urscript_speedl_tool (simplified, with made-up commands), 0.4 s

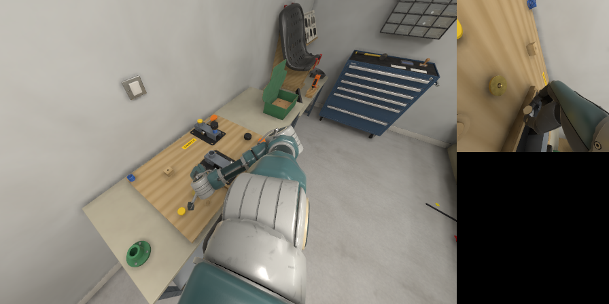R -118 671 416, 34 81 48, -81 0 58, 9, tips 17 29 124, 16 61 125, 7 45 62, -10 43 56, -22 42 51. Base. Head -68 49. Camera 749, 0 75 66, 100 0 0

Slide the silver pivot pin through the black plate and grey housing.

speedl(in_tool([-0.008, 0.002, 0.001, -0.03, -0.01, -0.03]), a=5)
rq_move(255)
set_thumb([-0.003, 0.000, 0.000])
set_index([0.000, 0.000, 0.000])
set_middle([0.000, 0.000, 0.000])
set_ring([0.000, 0.000, 0.000])
set_little([0.000, 0.000, 0.000])
set_base([0.000, 0.000, 0.000])
set_head([0.00, 0.00])
